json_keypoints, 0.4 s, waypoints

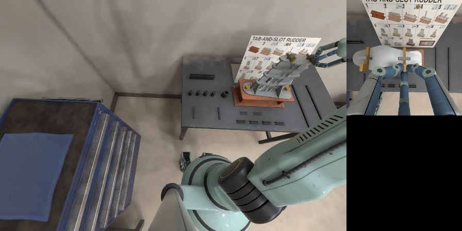R 490 -413 1112, 45 1 -89, -43 -87 -23, 5, tips 0 -8 145, 6 8 145, -12 7 147. Base. Camera 25 213 1500, 37 2 -93, 5 -100 0
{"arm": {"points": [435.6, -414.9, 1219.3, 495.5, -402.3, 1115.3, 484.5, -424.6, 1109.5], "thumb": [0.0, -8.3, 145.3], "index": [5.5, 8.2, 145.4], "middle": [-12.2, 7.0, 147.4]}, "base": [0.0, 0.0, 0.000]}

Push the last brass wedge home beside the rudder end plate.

{"arm": {"points": [429.6, -414.5, 1218.8, 488.8, -404.9, 1114.4, 480.1, -422.3, 1109.8], "thumb": [0.5, -1.0, 141.3], "index": [-2.5, -1.8, 139.4], "middle": [2.7, -1.6, 140.1]}, "base": [0.1, 0.0, 0.000]}
